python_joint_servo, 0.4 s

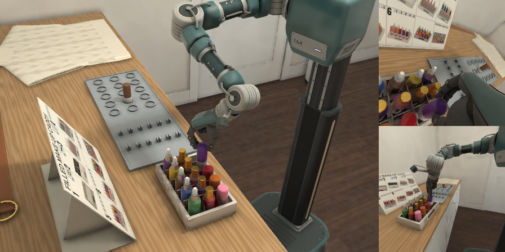R joints 86 15 -108 98 64 -104 151, 504 -23 141, 1 1 -100, 42 -91 -1, 25, tips 14 26 124, 24 67 126, 6 66 126, -10 43 56, -22 42 51. Torso joints 820. Base. Camera 1141 661 913, -52 -61 -60, -77 64 2
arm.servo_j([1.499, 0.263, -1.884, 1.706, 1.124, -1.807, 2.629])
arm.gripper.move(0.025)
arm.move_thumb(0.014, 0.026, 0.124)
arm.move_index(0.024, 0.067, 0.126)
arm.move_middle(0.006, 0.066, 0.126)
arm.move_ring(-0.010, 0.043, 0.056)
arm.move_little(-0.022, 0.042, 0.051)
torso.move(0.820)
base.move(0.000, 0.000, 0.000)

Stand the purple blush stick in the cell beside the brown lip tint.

arm.servo_j([1.436, 0.248, -1.915, 1.655, 1.066, -1.764, 2.634])
arm.gripper.move(0.011)
arm.move_thumb(0.016, 0.039, 0.121)
arm.move_index(0.023, 0.059, 0.124)
arm.move_middle(0.006, 0.059, 0.123)
